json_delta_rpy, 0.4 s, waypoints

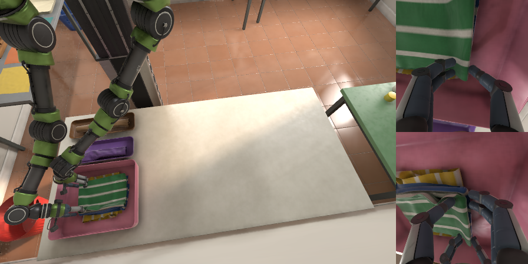R 625 -327 53, 0 20 -98, 0 -98 -20, 24, tips 0 -21 145, 12 20 146, -12 20 146. L 494 -327 50, 14 8 -99, 2 -100 -8, 23, tips 0 21 146, 12 -19 147, -12 -20 146. Base. Camera 791 267 1057, -44 7 -90, 18 98 -1

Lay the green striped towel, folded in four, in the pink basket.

{"right": {"position": {"x": -0.3, "y": -7.9, "z": -0.5}, "rotation": {"roll": -0.1, "pitch": 0.0, "yaw": 0.5}, "grip": 0.27, "thumb": {"thumb_x": 0.0, "thumb_y": -4.0, "thumb_z": 0.0}, "index": {"index_x": 0.0, "index_y": 4.5, "index_z": 0.0}, "middle": {"middle_x": 0.0, "middle_y": 4.5, "middle_z": 0.0}}, "left": {"position": {"x": 0.7, "y": -7.8, "z": -0.4}, "rotation": {"roll": -0.5, "pitch": 0.0, "yaw": 0.0}, "grip": 0.27, "thumb": {"thumb_x": 0.0, "thumb_y": 5.5, "thumb_z": 0.0}, "index": {"index_x": 0.0, "index_y": -5.6, "index_z": 0.0}, "middle": {"middle_x": 0.0, "middle_y": -5.6, "middle_z": 0.0}}, "base": {"forward": 0.2, "left": -0.1, "turn_left": 0.0}}
